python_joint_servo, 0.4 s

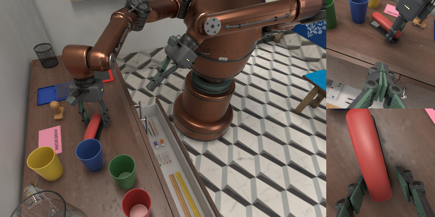R joints 113 41 -99 36 116 -82 -7, 886 -298 823, 10 4 -99, 39 -92 0, 58. L joints 134 44 -102 84 -79 39 -146, 739 -129 951, 55 -45 -71, -63 -78 0, 0. Torso joints 168. Camera 1229 111 1427, -63 -25 -74, -40 92 3
right.servo_j([1.972, 0.711, -1.726, 0.621, 2.020, -1.436, -0.115])
right.gripper.move(0.058)
left.servo_j([2.340, 0.760, -1.787, 1.473, -1.381, 0.681, -2.552])
left.gripper.move(0.000)
torso.move(0.168)

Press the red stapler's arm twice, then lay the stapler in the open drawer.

right.servo_j([1.972, 0.712, -1.726, 0.620, 2.019, -1.436, -0.117])
right.gripper.move(0.018)
left.servo_j([2.339, 0.760, -1.785, 1.472, -1.377, 0.684, -2.556])
